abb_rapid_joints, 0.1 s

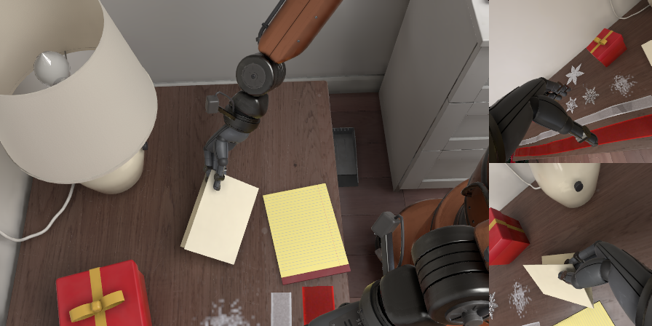R joints 42 66 24 76 10 12 41, 629 -277 853, 44 82 -36, 40 -54 -74, 0, tips 13 32 104, 18 43 105, 3 43 105, -11 41 102. L joints -40 48 -36 94 -11 13 24, 592 51 1038, 0 0 -100, -100 0 0, 81, tips 13 10 103, 18 -89 104, 3 -89 105, -11 -90 102. Torso joints 170. Camera 688 101 1693, -13 -42 -90, -92 38 -5
T_ROB_R: MoveAbsJ [41.7,65.5,23.8,76.4,10.2,11.9,41.1], vmax, fine, tool0;
T_ROB_R: g_MoveTo 0.0;
T_ROB_R: Set_thumb [13.1,32.0,104.4];
T_ROB_R: Set_index [17.9,43.2,105.4];
T_ROB_R: Set_middle [3.1,42.6,105.0];
T_ROB_R: Set_ring [-10.8,41.1,102.0];
T_ROB_L: MoveAbsJ [-40.2,47.6,-36.2,94.2,-10.8,13.3,24.4], vmax, fine, tool0;
T_ROB_L: g_MoveTo 80.6;
T_ROB_L: Set_thumb [12.6,10.3,103.3];
T_ROB_L: Set_index [17.8,-89.0,104.3];
T_ROB_L: Set_middle [3.4,-89.5,105.3];
T_ROB_L: Set_ring [-10.6,-90.1,102.1];
Set_torso [170.1];

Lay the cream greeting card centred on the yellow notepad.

T_ROB_R: MoveAbsJ [44.5,65.7,26.6,78.5,8.9,13.6,37.9], vmax, fine, tool0;
T_ROB_R: Set_thumb [13.1,37.1,102.6];
T_ROB_R: Set_index [17.7,40.7,104.3];
T_ROB_R: Set_middle [3.7,41.5,104.4];
T_ROB_R: Set_ring [-10.6,40.1,101.7];
T_ROB_L: MoveAbsJ [-40.3,47.6,-36.2,94.3,-10.8,13.3,24.5], vmax, fine, tool0;
